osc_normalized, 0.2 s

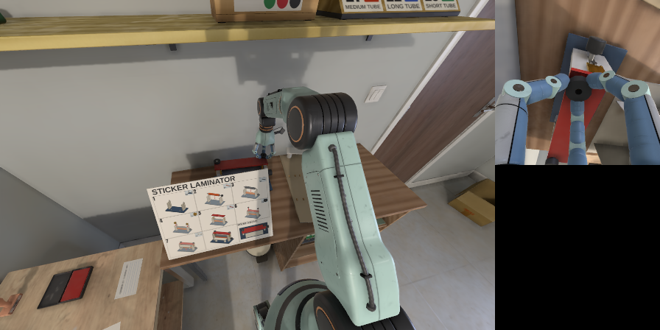R 607 -51 158, 0 0 -100, -93 36 0, 24, tips 0 -19 145, 18 10 146, -18 10 145. Base. Camera 47 188 715, 67 -19 -72, -27 -96 0

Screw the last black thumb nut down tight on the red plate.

[-0.003, -0.007, 0.000, 0.000, 0.001, -0.624, 0.87, 0.000, 0.000, 0.000, 0.000, 0.000, 0.000, 0.000, 0.000, 0.000, 0.000, 0.000, 0.000]
